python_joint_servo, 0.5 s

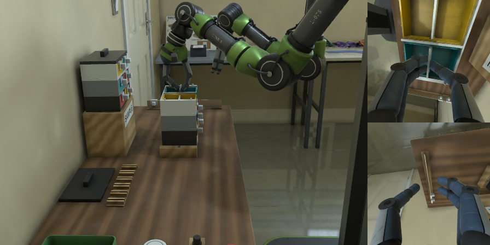R joints 26 -6 131 -30 -94 -120, 406 -427 177, 24 0 -97, 3 100 1, 35, tips 0 -27 146, 12 25 147, -12 25 147. L joints -37 26 93 -18 -93 -149, 532 -90 192, -15 0 -99, 99 0 -15, 0, tips 0 8 144, 12 -7 146, -12 -7 146. Torso joints 627. Base. Camera 440 1188 542, 6 -94 -35, -100 -6 -3
right.servo_j([0.461, -0.103, 2.278, -0.523, -1.633, -2.095])
right.gripper.move(0.035)
right.move_thumb(0.000, -0.027, 0.146)
right.move_index(0.012, 0.025, 0.147)
right.move_middle(-0.012, 0.025, 0.147)
left.servo_j([-0.643, 0.457, 1.628, -0.318, -1.621, -2.593])
left.gripper.move(0.000)
left.move_thumb(0.000, 0.008, 0.144)
left.move_index(0.012, -0.007, 0.146)
left.move_middle(-0.012, -0.007, 0.146)
torso.move(0.627)
base.move(0.000, 0.000, 0.000)

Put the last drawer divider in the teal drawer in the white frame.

right.servo_j([0.461, -0.102, 2.277, -0.523, -1.633, -2.095])
right.gripper.move(0.036)
right.move_index(0.012, 0.026, 0.146)
right.move_middle(-0.012, 0.026, 0.147)
left.servo_j([-0.642, 0.439, 1.600, -0.318, -1.578, -2.579])
left.gripper.move(0.001)
left.move_thumb(0.000, -0.018, 0.128)
left.move_index(0.012, 0.018, 0.130)
left.move_middle(-0.012, 0.019, 0.131)
